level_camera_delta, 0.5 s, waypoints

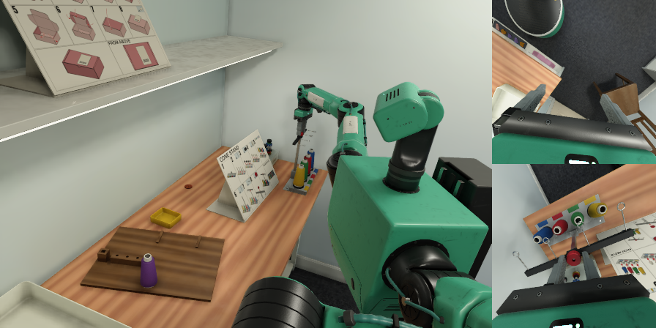R 329 613 1694, 1 100 0, -59 1 -81, 33. L 44 454 195, 0 100 0, 8 0 -100, 110. Base. Camera 881, 4 43 90, 100 -8 0

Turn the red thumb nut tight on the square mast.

R499500500500466500505 L500500500 B500500500
